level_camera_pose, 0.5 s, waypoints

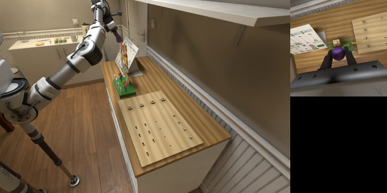R -174 276 969, 39 91 15, 37 -1 -93, 37. Base. Camera 1498, 0 62 78, 100 -1 0
R456569492539591515537499407037 B500500500

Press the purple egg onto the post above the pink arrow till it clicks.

R457570494539591515537500407034
